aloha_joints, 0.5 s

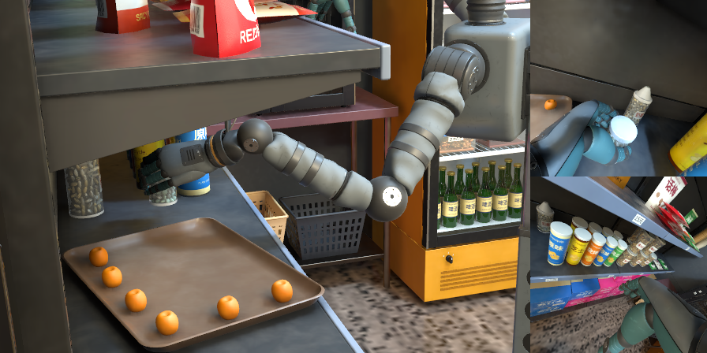R joints 135 12 -87 96 -82 94 -96, 380 45 299, 0 0 -100, 100 0 0, 96, tips 15 -12 123, 21 106 124, 4 106 125, -13 107 122, -28 104 102. L joints 11 40 33 93 48 -58 49, 516 482 102, 73 -42 -54, -54 -84 -7, 45, tips 16 -22 126, 22 -82 127, 3 -81 127, -12 -89 122, -28 -91 109. Torso joints 750. Camera -394 1611 538, 50 -81 -30, -86 -51 -4
[0.192, 0.691, 0.581, 1.623, 0.840, -1.007, 0.848, 0.47, 0.016, -0.022, 0.126, 0.022, -0.082, 0.127, 0.003, -0.081, 0.127, -0.012, -0.089, 0.122, -0.028, -0.091, 0.109, 2.356, 0.217, -1.510, 1.677, -1.427, 1.645, -1.671, 1.00, 0.015, -0.012, 0.123, 0.021, 0.106, 0.124, 0.004, 0.106, 0.125, -0.013, 0.107, 0.122, -0.028, 0.104, 0.102, 0.750]

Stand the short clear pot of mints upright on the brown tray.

[-0.020, 0.619, 0.855, 1.814, 0.735, -1.072, 0.962, 0.31, 0.016, -0.034, 0.124, 0.022, -0.075, 0.127, 0.003, -0.075, 0.126, -0.012, -0.088, 0.122, -0.028, -0.091, 0.109, 2.355, 0.217, -1.510, 1.677, -1.427, 1.645, -1.671, 1.00, 0.015, -0.012, 0.123, 0.021, 0.106, 0.124, 0.004, 0.106, 0.125, -0.013, 0.107, 0.122, -0.028, 0.104, 0.102, 0.750]
